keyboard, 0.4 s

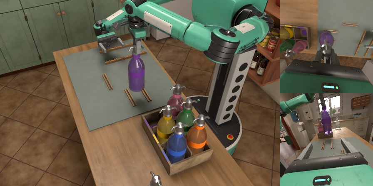R -161 885 1236, 47 0 -88, -88 -2 -47, 100. L -24 707 974, -1 100 0, -32 0 95, 27. Base. Camera 1055, -1 71 70, 100 2 0

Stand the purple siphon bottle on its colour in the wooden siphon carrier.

L> d45 r2 s95 e3 x27
